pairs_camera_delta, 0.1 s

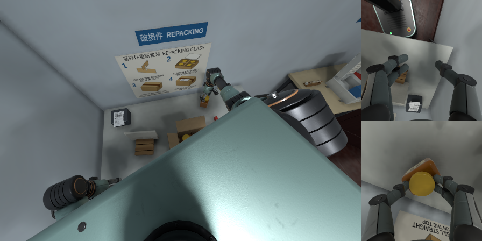R 197 -182 948, 0 44 90, -73 61 -30, 47, tips 0 -33 146, 12 31 147, -12 32 147. L -324 308 554, 0 45 90, -94 31 -16, 55, tips 0 36 145, 12 -35 146, -12 -35 147. Base. Camera 860, 0 -44 -90

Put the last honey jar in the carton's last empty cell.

R: position x=+0 y=+0 z=+0 grip=-19 thumb thumb_x=+0 thumb_y=+24 thumb_z=-7 index index_x=+0 index_y=-17 index_z=-4 middle middle_x=+0 middle_y=-17 middle_z=-4 | L: position x=+0 y=+0 z=+0 grip=+1 thumb thumb_x=+0 thumb_y=-1 thumb_z=+0 index index_x=+0 index_y=+0 index_z=+0 middle middle_x=+0 middle_y=+0 middle_z=+0 | base forward=+0 left=+0 turn_left=+0.0
